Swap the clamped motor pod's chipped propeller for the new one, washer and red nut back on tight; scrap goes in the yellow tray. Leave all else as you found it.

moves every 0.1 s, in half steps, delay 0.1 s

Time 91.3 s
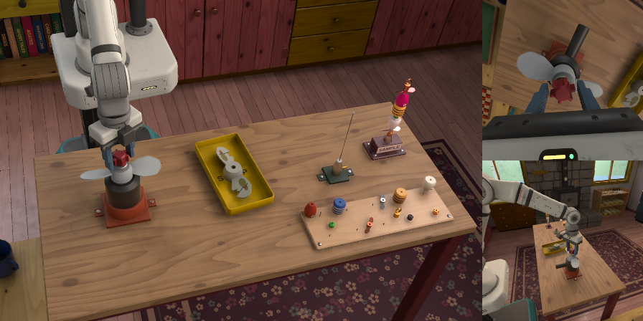C547 R444748479500600500552500585049e427652563

R503504499500388500500
R503502499500388500500
R503504497499386502500
R503504497499386502500
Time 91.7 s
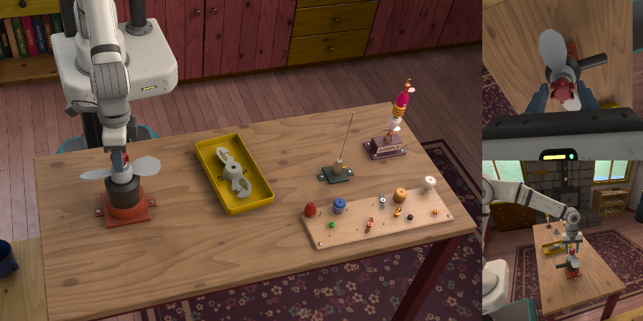C547 R444748479500600500472500596049e427652563

R504504500501386503500
R503502499501386503500
R503502499500388500500
R503502499500388500500
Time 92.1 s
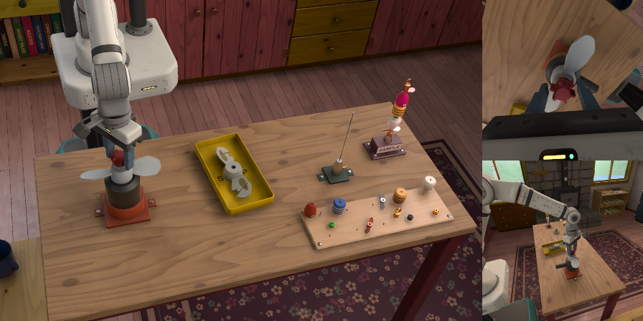C547 R444748479500600500410500544049e427652563

R503504499499386502500
R504504500499386502500
R504504500499386502500
R503502499499388502500
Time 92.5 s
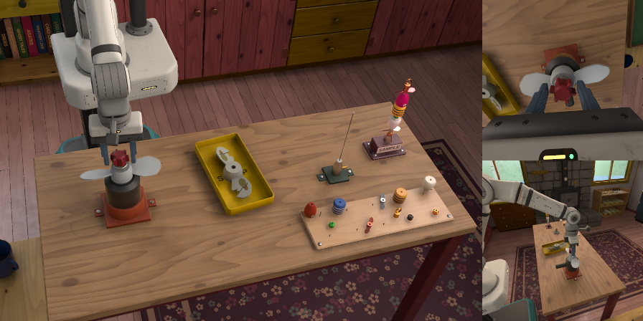C547 R444748479500600500407500463049e427652563

R503502499501388503500
R503504499501386503500
R503504499500386500500
R503504499500386500500
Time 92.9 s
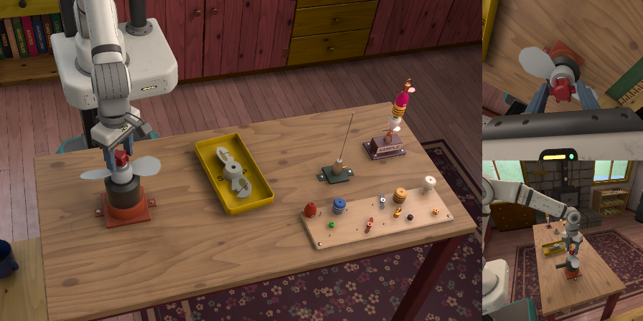C547 R444748479500600500465500406049e427652563

R503502499499386502500
R505502498499388502500
R504502500499388502500
R503504499500390500500
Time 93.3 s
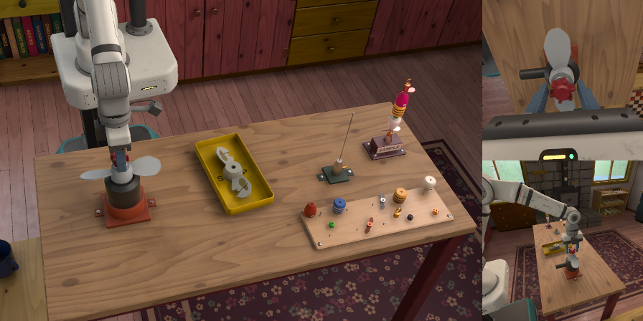C547 R444747479500600500545500411049e427652563

R503504499500406500500
R503504499499430502500
R503502499499460502500
hold
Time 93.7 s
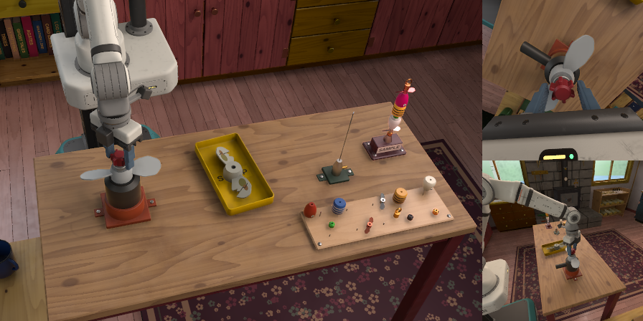C547 R444747479500600500584500446049e427652563

hold
R503504499500500500460
R503504499500500500460
R503504499500500500460
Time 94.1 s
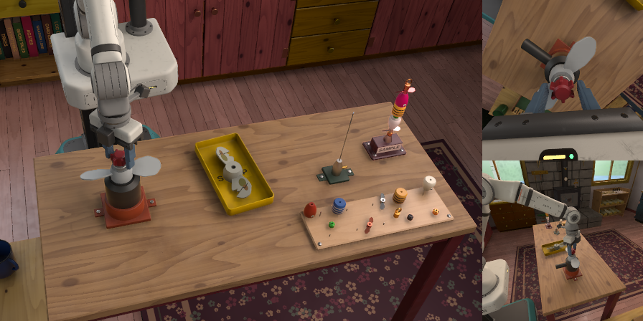C547 R444747479500600500585500447044e427652563

R503504499502500501460
R505504498502500501490
R505504498500502500490
R505504498500508500490
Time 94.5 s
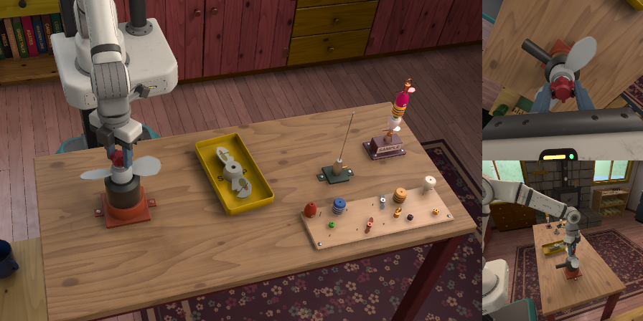C547 R444747479500600500585500447038e427652563

R505504498500544500500
R505504498500586500500
R505504498501606498500
R505504498501610498500
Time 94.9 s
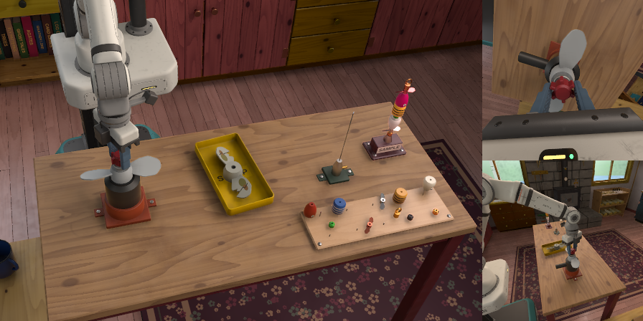C547 R444747479500600500548500412038e427652563

R505504498501610498500
R505504498501612498500
R505504498501612498500
R505504498501610498500
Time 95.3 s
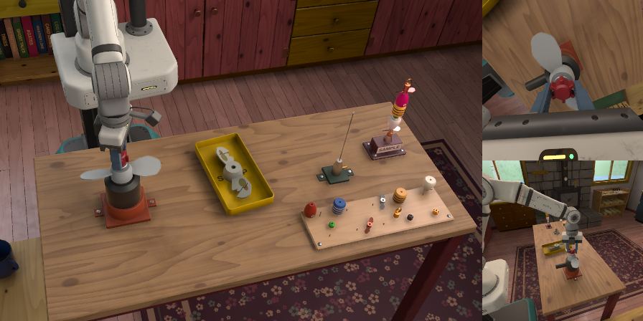C547 R444747479499600500470500405038e427652563

R505504498499610497500
R505504498499612497500
R505504498499612497500
R505504498499610497500
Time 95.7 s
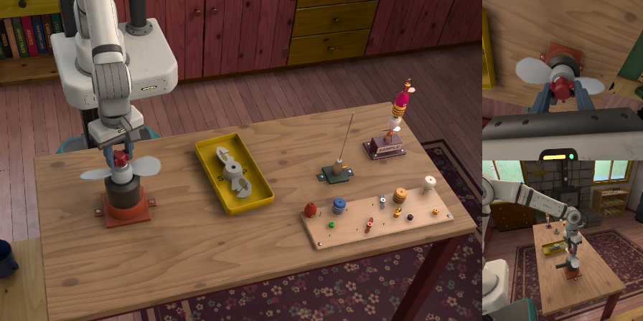C547 R444748479499600501410499456038e427652562

R505504498499610497500
R503504497499610497500
R503504497497610497500
R503504497496610499500
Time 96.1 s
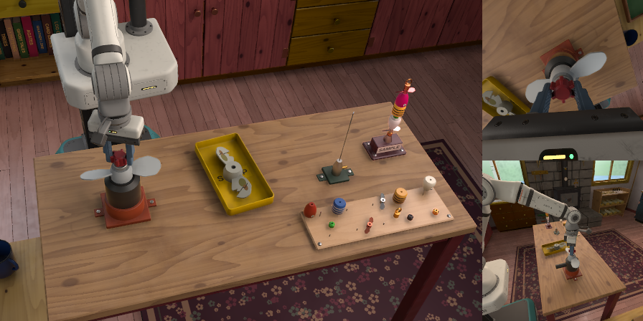C547 R444748479499600501406499535038e427652562

R503504497498610499500
R503504497498608499500
R503504497498608499500
R503504497498610499500
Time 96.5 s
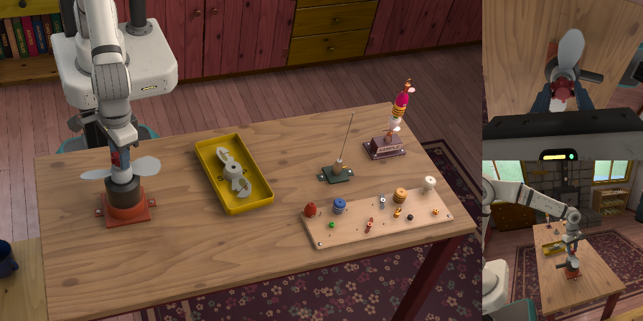C547 R444748479500600501460499592038e427652562

R503504497498610499500
R503504497498610499500
R503504497498610499500
R503504497498610499500
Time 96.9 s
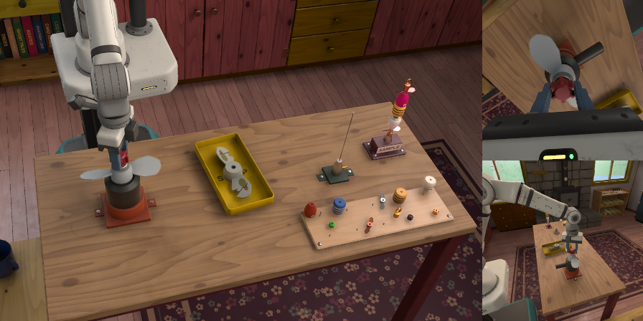C547 R444748479500600501539499592038e427652562

R503504497497610501500
R503504497497602501500
R503504497497564501500
R503504499497524501500
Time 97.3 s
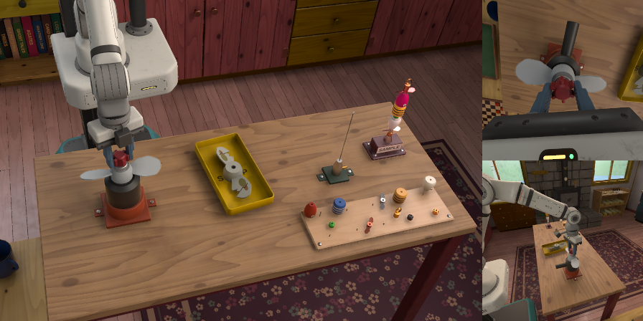C547 R444748479500600501588499548038e427652562

hold
hold
R503504499499500502511
hold
hold
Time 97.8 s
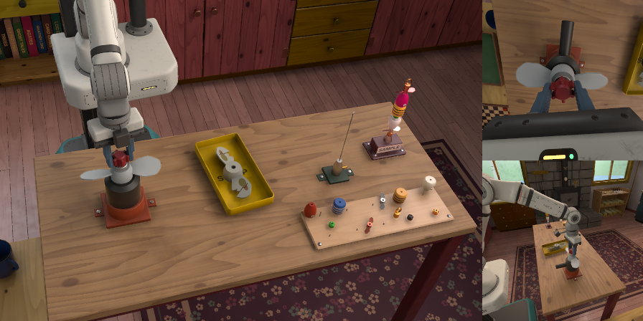C547 R444748479500600501589499546040e427652562

hold
R505502498500492500500
R503504497500454500500
R503504499500412500500
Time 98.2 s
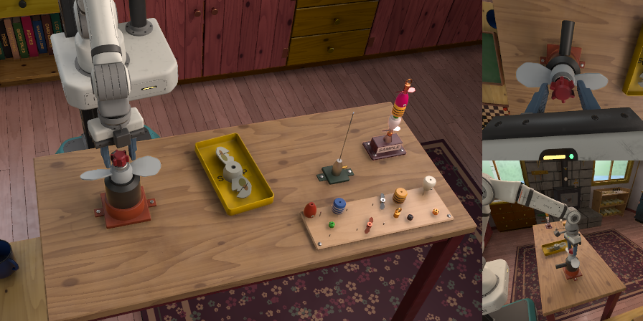C547 R444748479500600500586500552049e427652562

R503504499499390502500
R503502499499386502500
R503504499500386500500
R503504499500388500500
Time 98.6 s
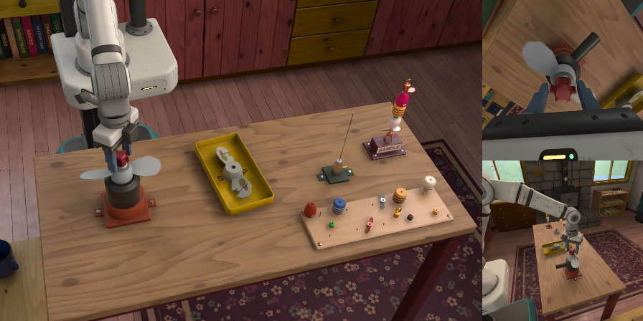C547 R444748479500600500523500597049e427652563

R503504499499388502500
R504502500499386502500
R504502500500386500500
R503504499500386500500
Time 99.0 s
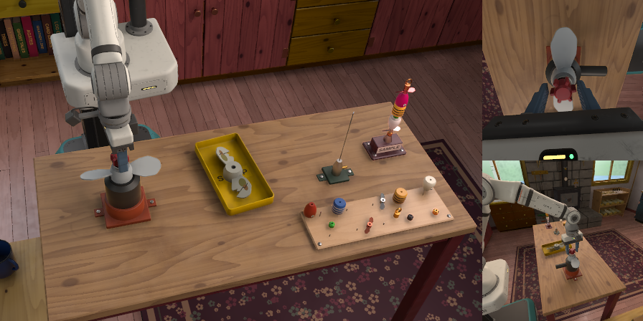C547 R444748479500600500444500583049e427652563

R503504499499388502500
R503504499499388502500
R503502499501386503500
R503504499501386503500
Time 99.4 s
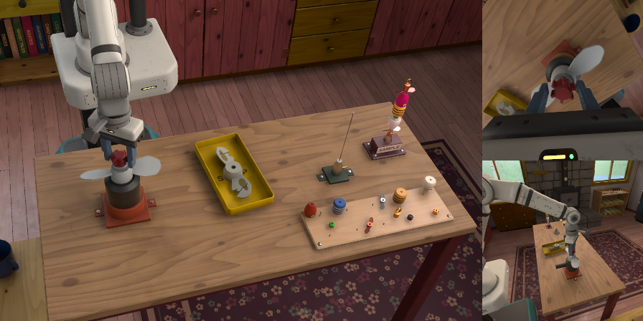C547 R444748479500600500401500515049e427652563

R504504500499386502500
R503504499500388500500
R503502499500388500500
R503504497499386502500
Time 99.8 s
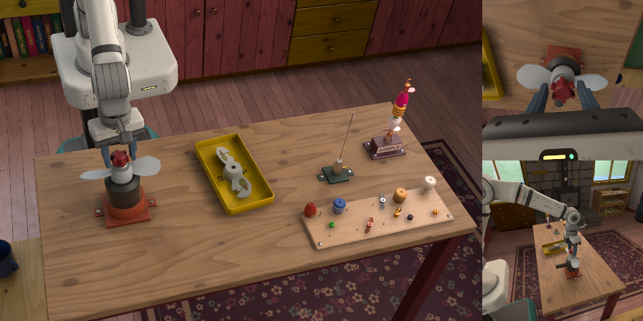C547 R444748479500600500423500437049e427652563

R503504499499386502500
R503504499499386502500
R503504499499388502500
R504502500499388502500
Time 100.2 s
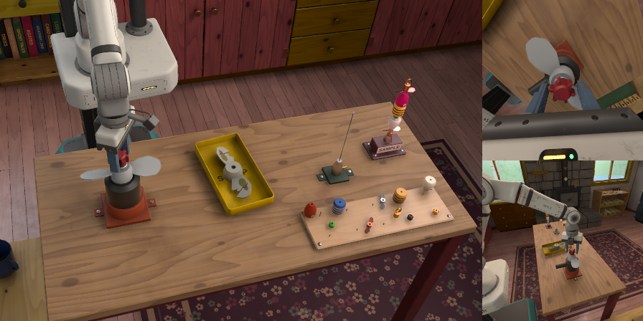C547 R444748478500600500495500400049e427652563

R504502500500386500500
R503504499502390501500
R503504499499406502500
R503504499499428502500
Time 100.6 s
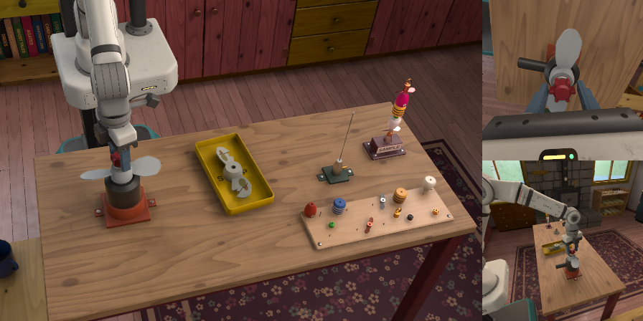C547 R444748479500600500569500427049e427652563

R503502499500460500500
hold
hold
R503504499500500500460
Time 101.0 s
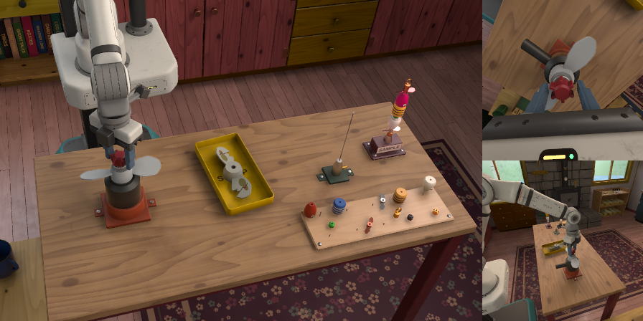C547 R444748478500600500585500447049e427652562

R503504499500500500460
R503504499500500500460
R504502500499502502460
R504502500499502502490
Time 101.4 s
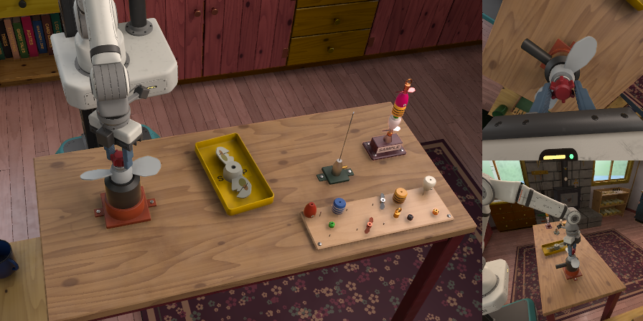C547 R444748479500600500585500447038e427652563

R504502500500500500490
R504502500500506500490
R504502500500544500500
R504502500500586500500
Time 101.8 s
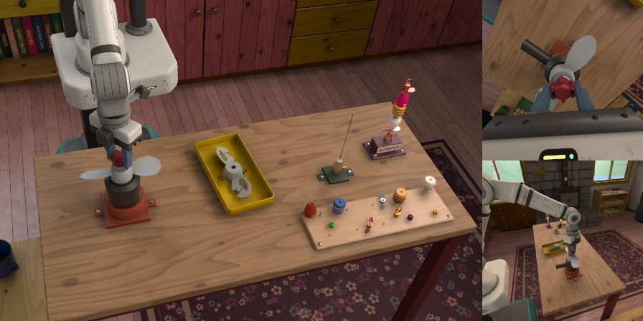C547 R444748479500600500577500436038e427652563

R504502500500606500500
R504502500501610498500
R505502498501610498500
R505502498501610498500
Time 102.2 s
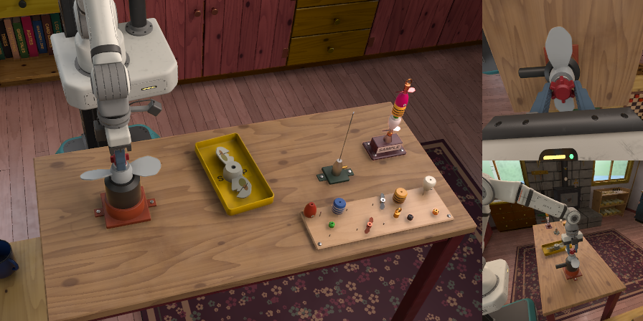C547 R444748479500600500509500400038e427652563

R505502498501610498500
R505502498501612498500
R505502498499612497500
R506502496499610497500
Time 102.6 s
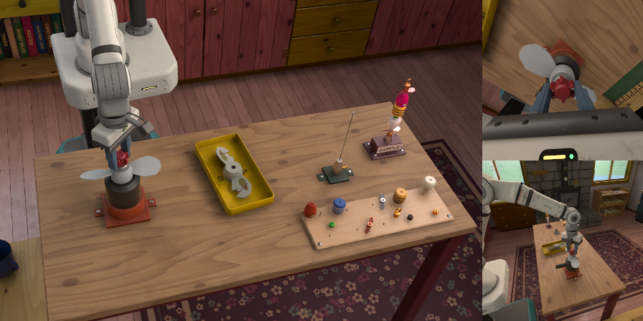C547 R444748479499600500434500425038e427652563

R506502496499610497500
R506502496499610497500
R506502496499610497500
R504502495499610497500
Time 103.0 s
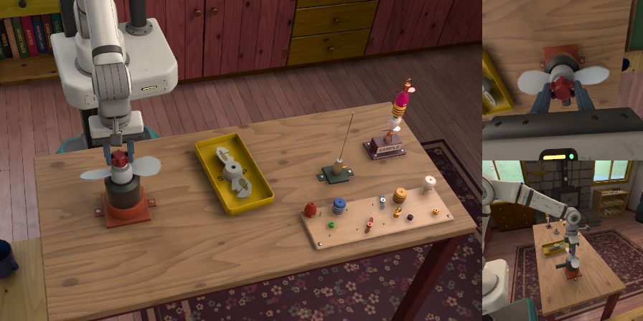C547 R444748479499600501400499495038e427652562

R504502495499610497500
R504502495497610497500
R504502495496610499500
R504502495498610499500
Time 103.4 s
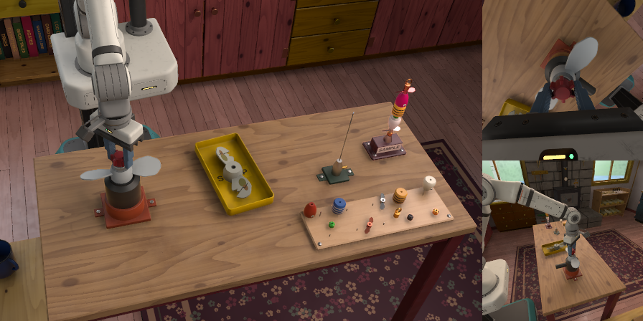C547 R444748479499600501427499569038e427652562

R503502497498610499500
R501502496498610499500
R501502496498608499500
R501502496498608499500
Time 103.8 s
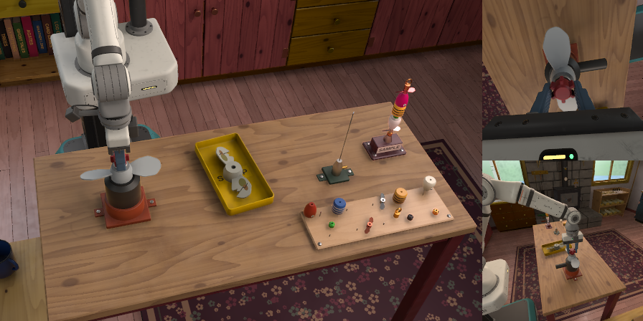C547 R444748479500600501499499600038e427653562

R501502496498610499500
R503502499498610499500
R503502499497610501500
R503502499497602501500
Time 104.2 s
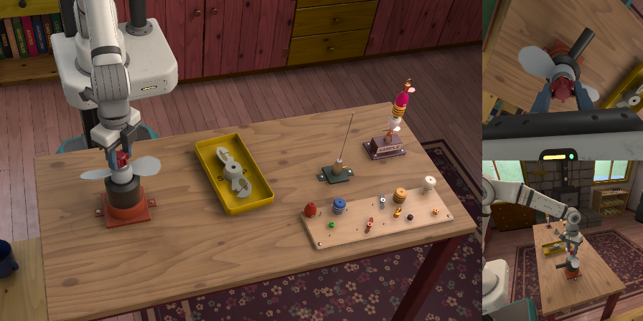C547 R444748479500600501571499570038e427652562

R503502499497566501500
hold
hold
hold
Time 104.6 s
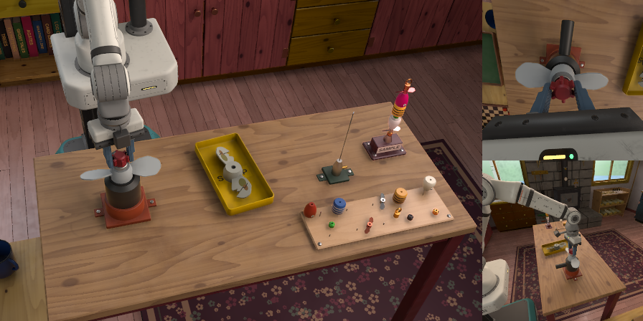C547 R444748479500600501588499547038e427652562

R503502499499500502511
hold
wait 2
R503504499500500500500
hold
